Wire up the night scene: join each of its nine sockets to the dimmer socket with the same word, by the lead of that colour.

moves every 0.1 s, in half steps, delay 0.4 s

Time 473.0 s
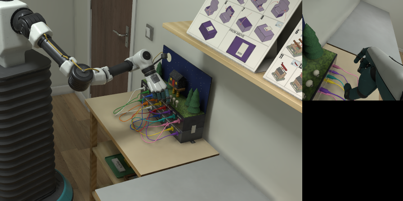C528 R533711650529595514543500410039t515510615i515584616m506544574r490540566l479540559e436678627

hold
R496496501
hold
hold
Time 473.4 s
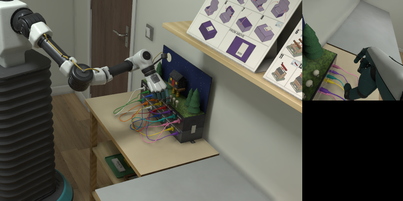C528 R533711650529595514543500410039t515510615i515584616m506544574r490540566l479540559e436678627

done
